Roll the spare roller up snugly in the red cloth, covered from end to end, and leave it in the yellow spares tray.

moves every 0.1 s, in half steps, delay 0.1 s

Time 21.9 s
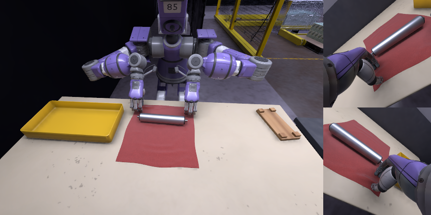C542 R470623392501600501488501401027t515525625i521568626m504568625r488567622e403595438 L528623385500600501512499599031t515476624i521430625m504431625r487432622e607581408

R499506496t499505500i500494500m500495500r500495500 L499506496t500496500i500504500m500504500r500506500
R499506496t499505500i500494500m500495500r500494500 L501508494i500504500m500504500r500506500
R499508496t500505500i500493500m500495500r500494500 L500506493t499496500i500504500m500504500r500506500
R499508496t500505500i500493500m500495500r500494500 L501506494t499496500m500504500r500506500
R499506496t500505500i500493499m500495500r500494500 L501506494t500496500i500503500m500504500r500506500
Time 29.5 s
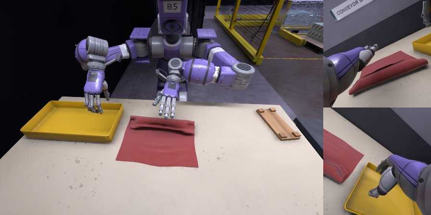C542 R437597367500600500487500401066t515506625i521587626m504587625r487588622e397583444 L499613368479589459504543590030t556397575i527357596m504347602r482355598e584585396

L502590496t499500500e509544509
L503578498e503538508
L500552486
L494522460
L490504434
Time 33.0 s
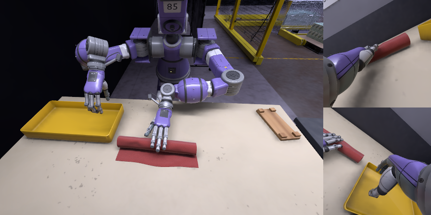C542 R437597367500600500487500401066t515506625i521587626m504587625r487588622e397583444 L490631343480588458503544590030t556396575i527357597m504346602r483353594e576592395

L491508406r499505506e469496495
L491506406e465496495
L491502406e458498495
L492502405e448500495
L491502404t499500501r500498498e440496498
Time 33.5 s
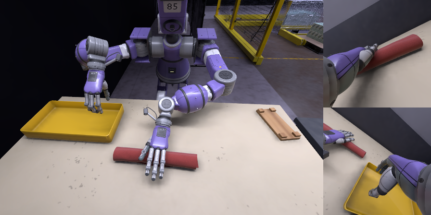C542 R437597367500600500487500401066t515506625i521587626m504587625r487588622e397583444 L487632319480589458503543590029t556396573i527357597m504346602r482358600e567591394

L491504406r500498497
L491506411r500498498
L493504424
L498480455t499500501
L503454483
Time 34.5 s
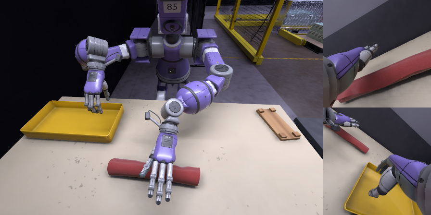C542 R437597367500600500487500401066t515506625i521587626m504587625r487588622e397583444 L494618303481588457503544590030t557397575i527357597m504346602r482355598e560583393

R503500498t500499500i500501500m500501500r500501500 L585476565501500494500t497499500
R515502480497500500500 L585476565501500494500t499500500
R532504458496500501500 L585476562503502493500t502501500
R550506436494500502500 L585476562503502493500e592478538
R563506422491500501500 L586476564503500493500e590476545
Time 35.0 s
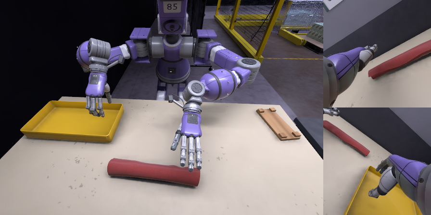C542 R441598361500600498487498401068t515505625i521588626m504588625r487588622e400583440 L517611320486589457506545589029t555396575i527357597m504346602r482355598e590579398

R566506417490498502500 L585478562503500493500e583482549
R567508414490498502500 L586476564501500494500e585484558
R569506410488500501500 L586474564501500494500e581486563
R570506412488500501500 L586476564503500493500e574486568
R567508414488500501500 L585476562503500493500
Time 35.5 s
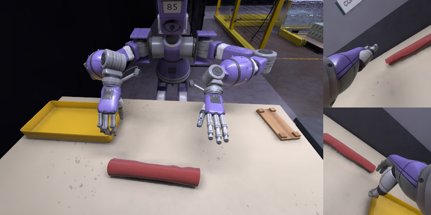C542 R459599338499600490488490401068t515505625i521588626m504588625r487588622e415584422 L540605337490589456508545589030t556396575i527357597m504346602r482355598e612575412

R565506415488500501500 L582476562501502494500
R567510414488498501500 L577480558501502494500
R571510416488498501500 L567482551501500494500
R577520429490500502500 L547486536
R581530445 L527492520
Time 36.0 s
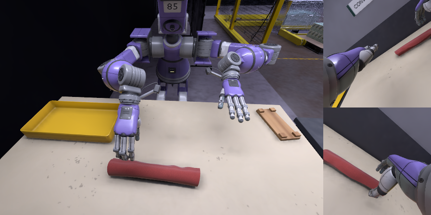C542 R477602316498598482489482402068t515505625i521588626m504588625r487588622e437582409 L559599351495590456510544589030t556396575i527357597m504346602r482355598e629574432

R572532467496500501500e567502485 L513498508
R551526486e539502492
R527514496497500500500
R509504499
hold
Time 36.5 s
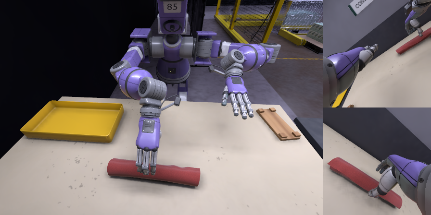C542 R490608310498598480489480403068t515505625i521588626m504588625r487588622e453582405 L562599353495590457510544589030t556396575i527357597m504346602r482355598e631575436

hold
R504518492
R507536485500502500500t500502500i500499500m500498500r500497500
R507546485t500503500m500499500
R504546488t501512500i500494500m500496500r500498500
R502542489t500502500i500498500m500499500
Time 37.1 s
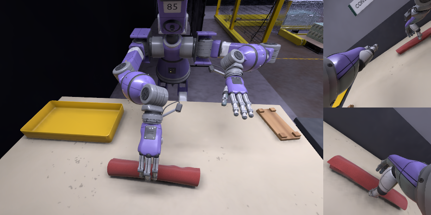C542 R492614308498598480488480403065t515507625i521588626m504587625r487586622e456585405 L562599353495590457510544589030t556396575i527357597m504346602r482355598e631575436

R501532492t500508500i500496500m500496500
R499520496t499496500i500501500m500501500
Rm500501500
hold
Rt500502500i500498500m500497500r500497500
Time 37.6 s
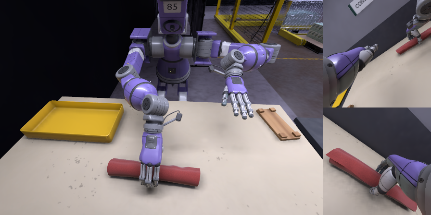C542 R492621306498598480488479403059t515511625i521585626m504585625r487586622e458588405 L562599353495590457510544589030t556396575i527357597m504346602r482355598e631575436

Rt500504500i500496500m500495500r500495500
Rm500495500r500495500
Rt500504500i500496500m500495500r500495500
Ri500495500m500495500r500495500
Rt500504500i500495500m500495500r500495500
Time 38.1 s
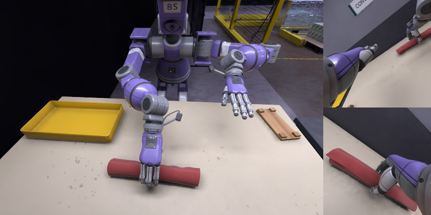C542 R492621306498598480488479403051t515514625i521581626m504579625r487580622e458588405 L562599353495590457510544589030t556396575i527357597m504346602r482355598e631575436

Rt500504500i500494500m500495500r500495500
Rt500504500i500494500m500495500r500495500
Rt500505500i500494500m500495500r500495500
Rt500506500i500493500m500495500r500495500
Rt500503499i500493499m500494499r500494500
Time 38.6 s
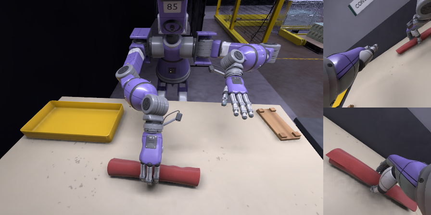C542 R492621306498598479489479403041t515517625i521573626m504573626r487573622e458588405 L562599353495590457510544589030t556396575i527357597m504346602r482355598e631575436

Rt500502499i500492499m500494499r500494500
Ri500496499m500494499r500494499
Rt500503500m500494500r500493499
Rt500503500m500494500r500493499
Ri500499500m500494500
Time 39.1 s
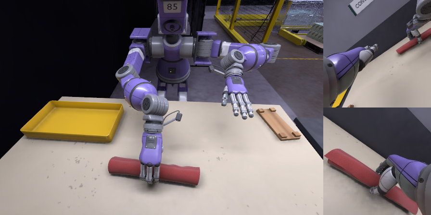C542 R492621306498598479489479403041t515512625i521568626m504568626r487567622e458588405 L562599353495590457510544589030t556396575i527357597m504346602r482355598e631575436

Rt500504500m500493499r501499499
Rt500504500m501492499
Rt500509499i500497499m501495498r501498499
Rt501521497i499491497m501492496
R500502500t502531494i499485496m500489495r500497499
Rt502534492i499484495m500488495r500496499
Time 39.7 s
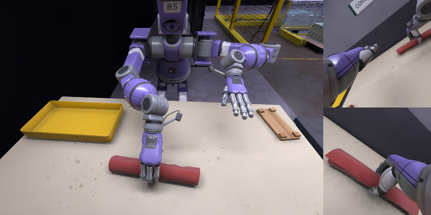C542 R492621306498598480489479403039t516512625i521566625m504565626r488565621e458588405 L562599353495590457510544589030t556396575i527357597m504346602r482355598e631575436

hold
Rt502534492i500483495m501487495
hold
hold
R500502500t501535492i499482494m501486495
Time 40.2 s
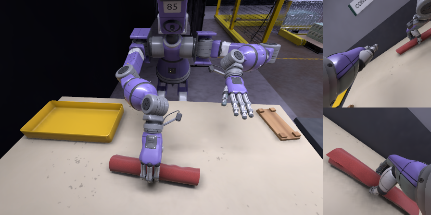C542 R492621306498598480489479403038t516513624i521566626m504565626r487565621e458588405 L562599353495590457510544589030t556396575i527357597m504346602r482355598e631575436

hold
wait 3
R501474504
R500446510
R494422516
R481416525i499481494e463464504
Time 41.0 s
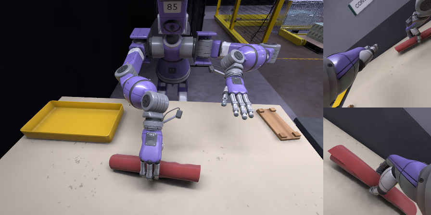C542 R492616307498598480488480403038t516513625i521566626m504565627r487564621e457586405 L562599353495590457510544589030t556396575i527357597m504346602r482355598e631575436

R457428540m500485494e433476513
R431450551503498500500e412490520
R408474560504496499500e394506533
R399490561504494499500e392516544
R392498566504494499500r500497499e390518555
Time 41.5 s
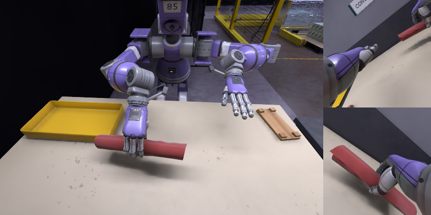C542 R479601318498598480490480403038t517513625i520566626m503565627r488564621e438582409 L562599353495590457510544589030t556396575i527357597m504346602r482355598e631574436

R395498563504494499500e402512559
R394498565504496499500e408510564
R395498563504496499500e418506567
R394500565506496501500e420504578
R395498563504494499500t501536491e430502578
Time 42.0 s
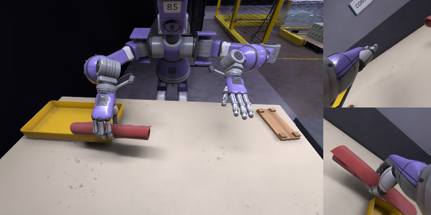C542 R450602335499598482494482402038t517512625i520566626m503565627r487564621e412586425 L562599353495590457510544589030t556396575i527357597m504346602r482355598e631575436

R395498563504494499500e437500581
R394498565e442496585
R395500563503496500500e451492583
R394498565503496500500e455490590
R398500564503496500500e465490583
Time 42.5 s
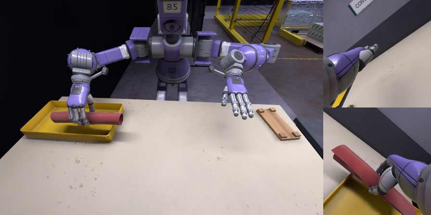C542 R423602351500599484498484401038t517513625i520566626m503565627r487563621e396586447 L562599353495590457510544589030t556396575i527357597m504346602r482355598e631575436

R408500560503498500500e472484576
R427500546
R450498533
R475496517 L500498500
R492498506
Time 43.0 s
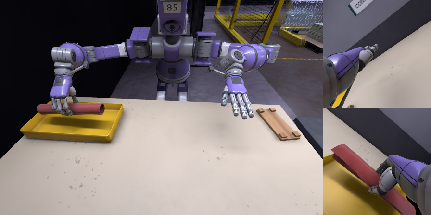C542 R401602365500599485500485401038t517513625i520566626m503565627r487563621e389583466 L562599353495590457510544589030t556396575i527357597m504346602r482355598e631575436

hold
hold
hold
hold
hold
hold
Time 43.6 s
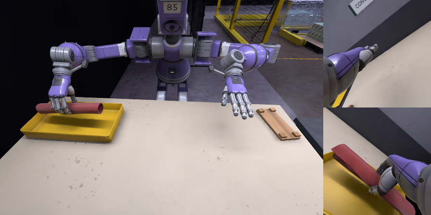C542 R400602366500599486500486401038t518513625i520567626m503565627r487563621e389583466 L562599353495590457510544589030t556396575i527357597m504346602r482355598e631575436

hold
hold
hold
hold
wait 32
R499518496500498500500
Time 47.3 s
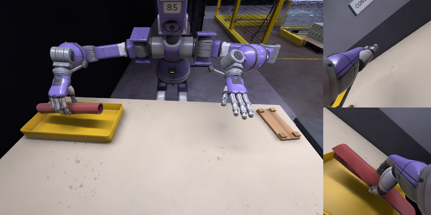C542 R400602366500599486500486401038t517513625i520567626m503565627r487563621e389583466 L562599353495590457510544589030t556396575i527357597m504346602r482355598e631575436

R500540490501494502500
R501554487503494500500
R499554488500494500500
R500546497
R500534507500498500500
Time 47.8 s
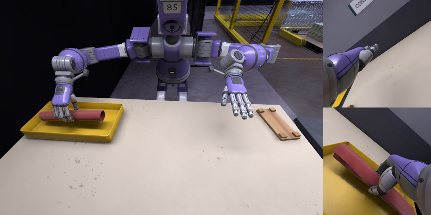C542 R400613363501599486504486401038t518513625i520567626m503565627r487563621e389585466 L562599353495590457510544589030t556396575i527357597m504346602r482355598e631575436

R501524512
R502522513m502486495
R501514509t499527495i501489497m501494497r500503500
Rt498510499i501505500m501509499r500513501
Rt498498500i501516500m501518499r501515501
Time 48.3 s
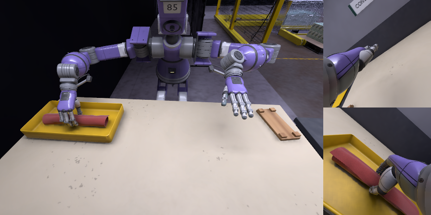C542 R400620366501599486505486401038t517513625i520567626m503565627r487564621e388586469 L562598353495590457510544589030t556396575i527357597m504346602r482355598e631575436

Rt498494500i500516499m501517498r500514500
Rt499491500i500512499m500512499r500510500
Rt499496500i500504500m500504500
Rr500503500
Rt500501500i500498500m500499500
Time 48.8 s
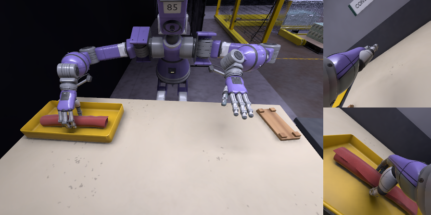C542 R400620366501599486505486401062t515508624i521586626m504585625r487584622e388586469 L562599353495590457510544589030t556396575i527357597m504346602r482355598e631575436

hold
R500502500
hold
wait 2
R501476504t500497500i500504500m500503500r500503500
R500450507500498500500
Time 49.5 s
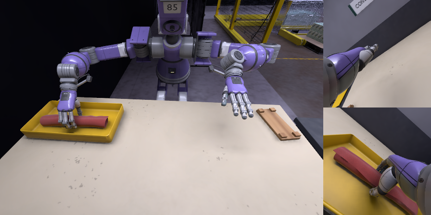C542 R400620366501599486505486401060t515509624i521584626m504585625r487585622e388586469 L562598353495590457510544589030t556396575i527357597m504346602r482355598e631575436

R501432512
R500428514
R503424522
R504422534
R505424545
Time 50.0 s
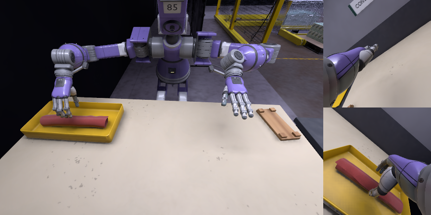C542 R401603369501599486506486401066t515506624i521588626m504587625r487588622e388583470 L562599353495590457510544589030t556396575i527357597m504346602r482355598e631575436

R506428550500500500500
R505444543
R505462528
R502482513
R501492504
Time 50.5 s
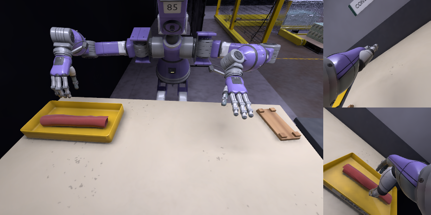C542 R402587380500599486506486401066t515506624i521588626m504587625r487588622e388579474 L562598353495590457510544589030t556396575i527357597m504346602r482355598e631575436

hold
R500500500
hold
hold
hold
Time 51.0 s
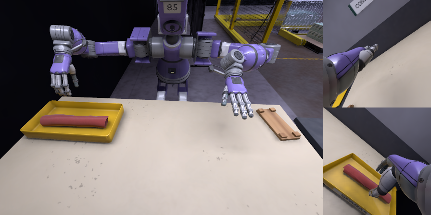C542 R402586381501599486506486401066t515506624i521588626m504587625r487588622e388579474 L562598353495590457510544589030t556396575i527357597m504346602r482355598e631575436

hold
hold
hold
hold
hold
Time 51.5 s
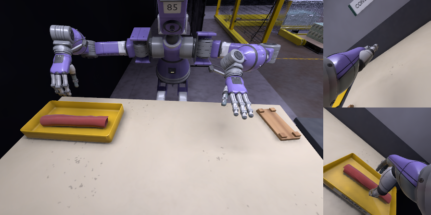C542 R402586381501599486506486401066t515506624i521588626m504587625r487588622e388579474 L562598353495590457510544589030t556396575i527357597m504346602r482355598e631575436

done
